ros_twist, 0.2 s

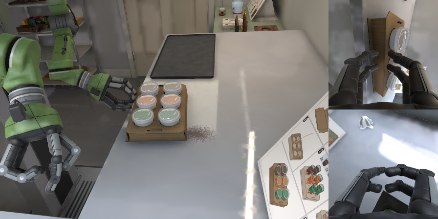R 410 -529 181, 35 -61 -71, -87 -50 0, 0, tips 0 0 147, 18 11 108, -18 11 108, -18 -11 108. L 400 -37 46, 86 8 -50, 50 4 87, 19, tips 19 17 146, 18 -18 146, -18 -18 146, -18 16 146. Base. Camera 702 -803 545, -20 80 -56, 98 17 -9

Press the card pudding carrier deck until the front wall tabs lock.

right_twist: {linear: {x: 0.000, y: 0.000, z: 0.000}, angular: {x: 0.00, y: 0.00, z: 0.00}}
right_gripper: {position: 0.000}
right_thumb: {thumb_x: 0.000, thumb_y: 0.000, thumb_z: 0.000}
right_index: {index_x: 0.000, index_y: 0.000, index_z: 0.000}
right_middle: {middle_x: 0.000, middle_y: 0.000, middle_z: 0.000}
right_ring: {ring_x: 0.000, ring_y: 0.000, ring_z: 0.000}
left_twist: {linear: {x: -0.034, y: -0.004, z: 0.007}, angular: {x: 0.00, y: 0.00, z: 0.00}}
left_gripper: {position: 0.021}
left_thumb: {thumb_x: 0.000, thumb_y: 0.000, thumb_z: 0.000}
left_index: {index_x: 0.000, index_y: 0.000, index_z: 0.000}
left_middle: {middle_x: 0.000, middle_y: 0.000, middle_z: 0.000}
left_ring: {ring_x: 0.000, ring_y: 0.000, ring_z: 0.000}
cmd_vel: {linear: {x: 0.000, y: 0.000}, angular: {z: 0.00}}
